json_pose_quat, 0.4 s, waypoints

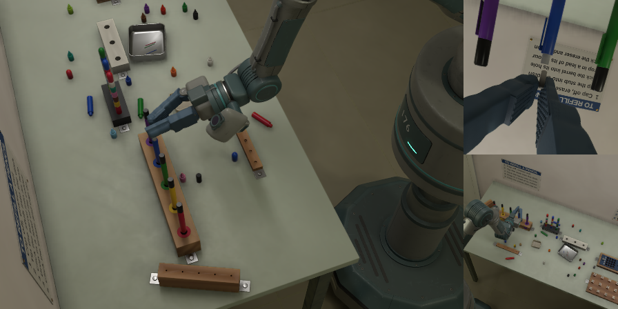R 743 -71 181, 96 12 -24, -11 99 6, 5. Base. Camera 755 701 1217, -13 -54 -83, -97 24 -1
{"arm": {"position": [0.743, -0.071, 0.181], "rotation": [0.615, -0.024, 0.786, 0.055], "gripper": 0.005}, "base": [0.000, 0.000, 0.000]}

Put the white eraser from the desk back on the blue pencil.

{"arm": {"position": [0.747, -0.071, 0.181], "gripper": 0.000}}
